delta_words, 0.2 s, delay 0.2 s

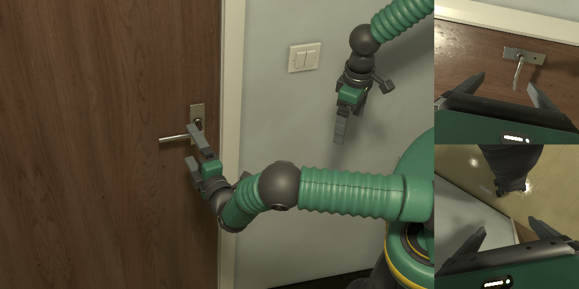R 339 1149 1237, 0 100 0, -52 0 -85, 110. L -59 1233 1248, -41 -3 91, -5 100 1, 110. Camera 2286, 1 70 71, 100 -1 0

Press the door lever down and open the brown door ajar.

R right 0 L left 13 down 33 near 12 ccw 8 tipright 3
